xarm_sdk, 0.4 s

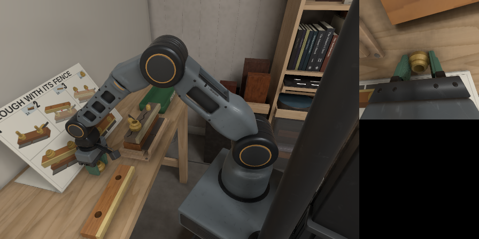R 509 214 14, -1 -1 -100, -35 94 0, 42. Base. Camera -30 461 580, 47 -66 -59, -82 -57 -2
arm.set_servo_cartesian([508.9, 213.8, 14.4, -179.8, -0.4, -159.4])
arm.set_gripper_position(382)
base.move(0.0, 0.0, 0.0)

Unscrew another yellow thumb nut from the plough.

arm.set_servo_cartesian([508.9, 213.8, 14.2, -179.8, -0.4, -159.4])
arm.set_gripper_position(581)
